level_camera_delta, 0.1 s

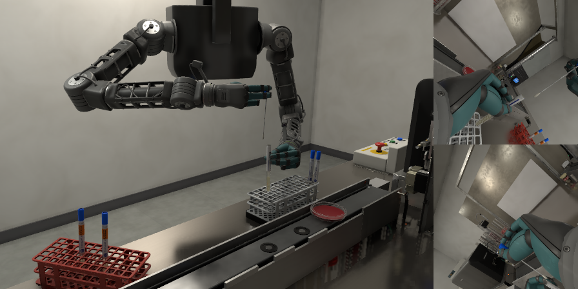R 133 150 1052, 90 3 44, 44 -2 -90, 8, tips 16 37 123, 23 60 125, 6 59 124, -10 43 56. L 164 351 1068, -80 0 -60, -60 1 80, 6, tips 13 -34 125, 23 -55 125, 6 -55 125, -10 -43 56. Base. Camera 1398, 0 28 96, 100 -1 0

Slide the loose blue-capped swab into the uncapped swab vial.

R513502508500500500492t500507498i500497499m500496498r500500500 L500500500500500500494t502485495i499506498m499508496r500500500 B500500500
